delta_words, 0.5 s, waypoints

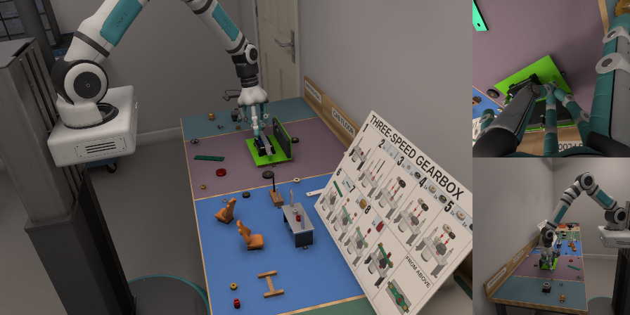R 7 646 1264, 9 98 -17, 96 -4 28, 4, tips 0 -7 147, 111 -36 131, 8 11 147, -6 7 149, -112 -36 129. Base. Camera 709, -6 52 85, 99 11 0

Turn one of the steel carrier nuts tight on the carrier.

R right 1 down 6 away 1 tipaway 6 cw 61 tipright 10 close 4t500507494i495502504m492491495r504494493l511504509 B500500500
